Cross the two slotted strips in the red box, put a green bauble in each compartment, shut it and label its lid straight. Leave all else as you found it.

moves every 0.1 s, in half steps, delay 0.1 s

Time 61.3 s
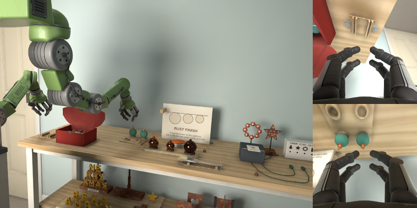C509 R460585620518587546407500536023t519480647i518519646m482519646r482480646e420546518 L325579604506587549401500512021t518519647i518481646m482481647r482519647e308567510

R511500511
hold
hold
hold
hold
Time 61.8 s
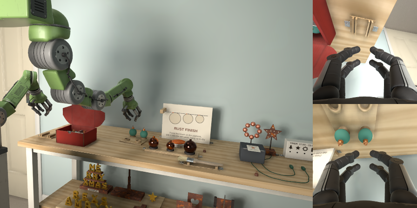C509 R463585622519587546407500537023t519480647i518519646m482519646r482480646e423543522 L324579604506587549401500512021t518519647i518481646m482481647r482519647e308567510

hold
R498500500
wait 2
R498498498
hold
R498502498t500497500i500503500m500504500r500497500
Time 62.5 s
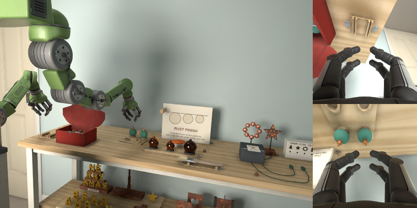C509 R462585622519587546407500537023t519480647i518519646m482519646r482480646e423543522 L324579604506587549401500512021t518519647i518481646m482481647r482519647e308567510

R500514502t500495500i500506500m500506500r500495500
R501530506
R503540508
R503540508
R501536506
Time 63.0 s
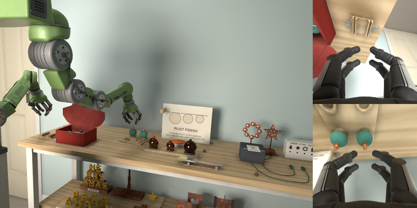C509 R463592624518587546407500537034t519475647i518525646m482525646r482476646e423544523 L325579604506587549401500512021t518519647i518481646m482481647r482519647e308567510

R501526506
R502524504
R502518504
R500514500
hold
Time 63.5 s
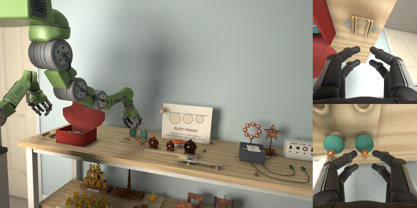C509 R463599626518587546407500537034t519475647i518525646m482525646r482475646e424543525 L325579604506587549401500512021t518519647i518481646m482481647r482519647e308567510

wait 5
R500496496
hold
hold
hold
Rt500505500i500496500m500496500r500504500
hold
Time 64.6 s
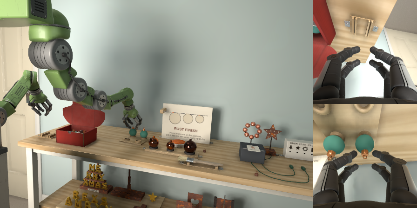C509 R464599626519587546407500537034t519475647i518525646m482525646r482475646e424544525 L325579604506587549401500512021t518519647i518481646m482481647r482519647e308567510

Rt500505500i500496500m500496500r500504500
Rt500505500i500496500m500496500r500504500
Rt500505500i500496500m500496500r500504500
Rt500505500i500496500m500496500r500504500
Rt500505500i500496500m500496500r500504500
